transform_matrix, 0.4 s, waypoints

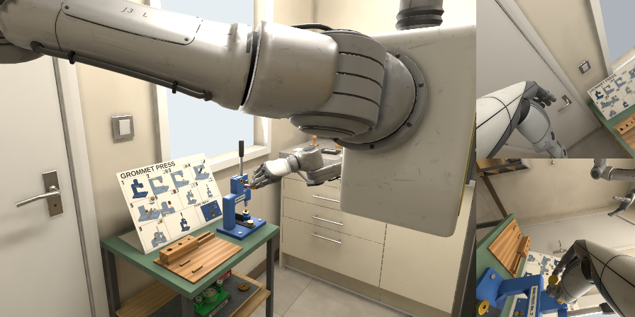R 570 -258 979, 75 16 -64, 10 93 35, 7, tips 16 34 134, 17 67 135, 7 48 68, -11 46 60. L 617 236 1448, 0 0 -100, -100 0 0, 104, tips 9 10 133, 25 -112 135, 6 -113 135, -11 -113 131. Camera -46 585 1342, 62 -75 -24, -77 -63 -1
right matrix: -0.651 0.100 0.753 0.570 0.327 0.931 0.159 -0.258 -0.685 0.350 -0.639 0.979; gripper: 0.007; thumb: 0.016 0.034 0.134; index: 0.017 0.067 0.135; middle: 0.007 0.048 0.068; ring: -0.011 0.046 0.060
left matrix: 0.000 -1.000 -0.002 0.617 -1.000 0.000 0.001 0.236 -0.001 0.002 -1.000 1.448; gripper: 0.104; thumb: 0.009 0.010 0.133; index: 0.025 -0.112 0.135; middle: 0.006 -0.113 0.135; ring: -0.011 -0.113 0.131

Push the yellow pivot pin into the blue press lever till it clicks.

right matrix: -0.601 -0.022 0.799 0.585 0.195 0.966 0.173 -0.272 -0.775 0.259 -0.576 0.983; gripper: 0.000; thumb: 0.017 0.050 0.129; index: 0.019 0.051 0.130
left matrix: 0.000 -1.000 -0.001 0.617 -1.000 0.000 0.001 0.236 -0.001 0.001 -1.000 1.448
